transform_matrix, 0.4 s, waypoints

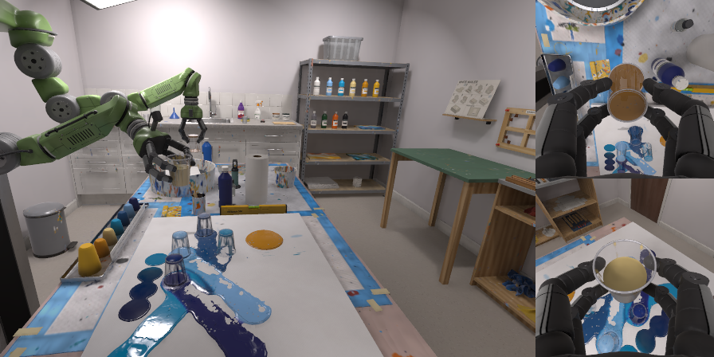R 600 -281 345, 66 -56 -50, -64 -76 0, 45, tips 18 -30 146, 18 31 146, -18 29 146, -18 -29 146. L 586 299 316, 0 0 -100, 100 0 0, 36, tips 19 29 146, 18 -23 146, -18 -20 146, -18 26 146. Base. Camera 701 -1016 559, 16 94 -31, 99 -16 3
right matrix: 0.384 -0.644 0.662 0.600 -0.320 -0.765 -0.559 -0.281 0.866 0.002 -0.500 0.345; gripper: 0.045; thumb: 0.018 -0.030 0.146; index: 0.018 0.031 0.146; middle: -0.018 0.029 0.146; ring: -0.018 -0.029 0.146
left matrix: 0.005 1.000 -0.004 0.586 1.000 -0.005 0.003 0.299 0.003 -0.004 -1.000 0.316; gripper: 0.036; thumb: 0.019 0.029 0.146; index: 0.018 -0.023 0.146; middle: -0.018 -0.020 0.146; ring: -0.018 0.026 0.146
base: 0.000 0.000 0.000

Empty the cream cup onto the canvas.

right matrix: 0.384 -0.644 0.661 0.600 -0.319 -0.765 -0.560 -0.280 0.867 0.004 -0.499 0.345; gripper: 0.030; thumb: 0.018 -0.022 0.144; index: 0.018 0.016 0.143; middle: -0.018 0.017 0.143; ring: -0.018 -0.017 0.143
left matrix: 0.005 1.000 -0.004 0.586 1.000 -0.005 0.001 0.299 0.001 -0.004 -1.000 0.316; gripper: 0.020; thumb: 0.018 0.023 0.145; index: 0.017 -0.014 0.143; middle: -0.019 -0.014 0.144; ring: -0.019 0.017 0.144
base: 0.003 -0.070 -0.004
